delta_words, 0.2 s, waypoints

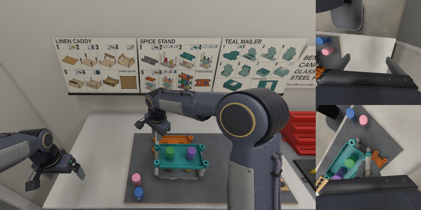R -3 553 412, -1 100 0, -71 0 71, 18. L -347 570 242, 0 100 0, -100 0 0, 110. Base. Head 0 41. Camera 787, 0 66 75, 100 0 0

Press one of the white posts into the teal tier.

R left 2 down 18 away 3 tipaway 0 close 18 L right 0 tipaway 0 E499500
